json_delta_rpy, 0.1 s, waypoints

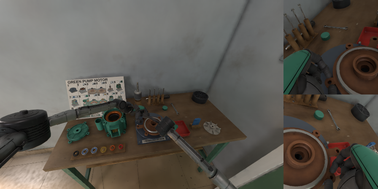R 487 -77 90, 4 6 -100, 87 -49 0, 7, tips 18 31 108, 18 60 109, 6 45 62, -10 42 56, -22 41 51. L 561 46 93, -18 -34 -92, -87 49 -1, 6, tips 17 -32 107, 18 -61 109, 6 -45 63, -10 -43 56, -22 -42 51. Base. Camera 114 10 632, 80 9 -59, 11 -99 -1

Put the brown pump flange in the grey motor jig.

{"right": {"position": {"x": 21.1, "y": 4.5, "z": 2.3}, "rotation": {"roll": 0.5, "pitch": -0.4, "yaw": -0.7}, "grip": 0.00, "thumb": {"thumb_x": 2.3, "thumb_y": 23.8, "thumb_z": -14.8}, "index": {"index_x": 5.9, "index_y": -22.5, "index_z": -17.4}, "middle": {"middle_x": 0.0, "middle_y": 0.1, "middle_z": 0.0}, "ring": {"ring_x": -0.2, "ring_y": 0.2, "ring_z": -0.1}, "little": {"little_x": 0.7, "little_y": -0.8, "little_z": 0.5}}, "left": {"position": {"x": 20.9, "y": 5.2, "z": 1.3}, "rotation": {"roll": 0.6, "pitch": -0.2, "yaw": -0.4}, "grip": 0.00, "thumb": {"thumb_x": 3.2, "thumb_y": -22.2, "thumb_z": -14.3}, "index": {"index_x": 5.5, "index_y": 22.9, "index_z": -17.4}, "middle": {"middle_x": 0.0, "middle_y": 0.0, "middle_z": -0.1}, "ring": {"ring_x": -0.2, "ring_y": 0.6, "ring_z": -0.2}, "little": {"little_x": 0.4, "little_y": 0.0, "little_z": -0.1}}, "base": {"forward": -0.1, "left": 0.3, "turn_left": 0.0}}
